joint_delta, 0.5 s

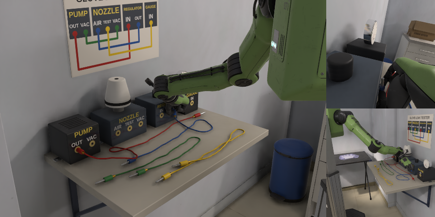R joints 1 46 66 -86 137, 315 -665 38, 17 -37 -91, -76 -64 12, 1, tips 14 37 106, 18 61 108, 6 45 63, -10 43 56. Torso joints 861. Base. Camera 313 613 570, 3 -93 -37, -100 -3 -1

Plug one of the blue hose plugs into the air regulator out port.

R464509540506491499t506521485i505480486m500500501r500500500 B500500500
